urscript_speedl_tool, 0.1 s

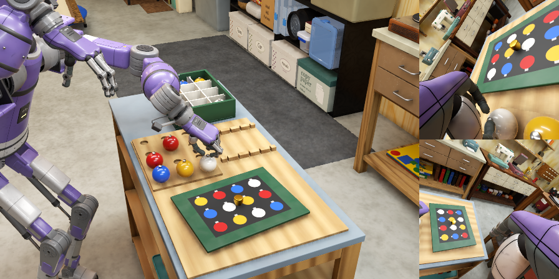R -278 417 905, 0 100 0, 96 0 -29, 96, tips 15 -12 123, 21 106 124, 4 106 125, -13 107 122. L -21 757 1115, 13 97 21, -91 4 41, 6, tips 18 -32 106, 18 -62 108, 6 -43 74, -10 -40 66. Base. Camera 825, -1 53 85, 100 2 0

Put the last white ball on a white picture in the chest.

speedl(in_tool([0.000, 0.000, 0.000, 0.00, 0.00, 0.00]), a=5) # right
rq_move(0) # right
set_thumb([0.000, 0.000, 0.000]) # right
set_index([0.000, 0.000, 0.000]) # right
set_middle([0.000, 0.000, 0.000]) # right
set_ring([0.000, 0.000, 0.000]) # right
speedl(in_tool([-0.009, 0.003, 0.005, 0.00, 0.00, 0.00]), a=5) # left
rq_move(240) # left
set_thumb([0.000, 0.000, 0.000]) # left
set_index([0.000, 0.000, 0.000]) # left
set_middle([0.000, 0.000, 0.000]) # left
set_ring([0.000, 0.000, 0.000]) # left
set_base([0.000, 0.000, 0.00])
